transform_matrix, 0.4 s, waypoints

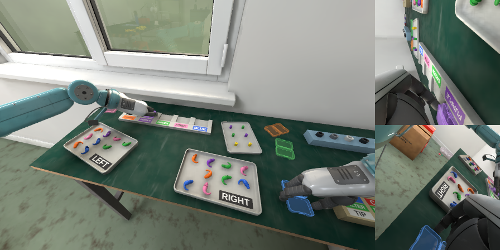R 451 -214 15, 0 1 -100, 2 100 1, 35, tips 16 12 125, 16 81 126, 7 44 74. L 668 277 26, 70 -1 -72, 0 100 -1, 31, tips 15 -15 124, 15 -77 125, 6 -44 66. Base. Camera 283 19 357, 72 17 -67, 23 -97 0
right matrix: -1.000 0.018 0.001 0.451 0.018 1.000 0.011 -0.214 -0.001 0.011 -1.000 0.015; gripper: 0.035; thumb: 0.016 0.012 0.125; index: 0.016 0.081 0.126; middle: 0.007 0.044 0.074
left matrix: -0.718 0.001 0.696 0.668 -0.006 1.000 -0.007 0.277 -0.696 -0.010 -0.718 0.026; gripper: 0.031; thumb: 0.015 -0.015 0.124; index: 0.015 -0.077 0.125; middle: 0.006 -0.044 0.066
base: 0.000 0.000 0.000

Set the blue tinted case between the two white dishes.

right matrix: -1.000 0.018 0.002 0.450 0.018 1.000 0.012 -0.214 -0.001 0.012 -1.000 0.014; gripper: 0.018; thumb: 0.015 0.015 0.125; index: 0.016 0.074 0.126
left matrix: -0.719 0.000 0.695 0.668 -0.007 1.000 -0.007 0.277 -0.695 -0.010 -0.719 0.025; gripper: 0.038; thumb: 0.015 -0.009 0.124; index: 0.015 -0.083 0.125; middle: 0.006 -0.043 0.067
